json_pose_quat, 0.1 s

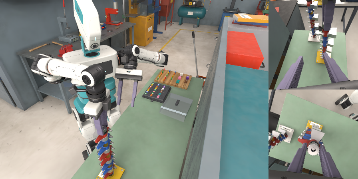R 570 -166 397, 0 0 -100, -68 74 0, 35. L 512 -16 421, 46 -45 -77, -70 -71 -1, 56. Base. Camera 1020 -304 917, -68 45 -58, 55 83 0
{"right": {"position": [0.570, -0.166, 0.397], "rotation": [0.001, 0.363, -0.932, 0.000], "gripper": 0.035}, "left": {"position": [0.512, -0.016, 0.421], "rotation": [0.128, 0.869, -0.358, 0.318], "gripper": 0.056}, "base": [0.000, 0.000, 0.000]}

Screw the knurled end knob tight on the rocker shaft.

{"right": {"position": [0.569, -0.167, 0.397], "rotation": [0.001, 0.358, -0.934, -0.001], "gripper": 0.051}, "left": {"position": [0.512, -0.017, 0.421]}}
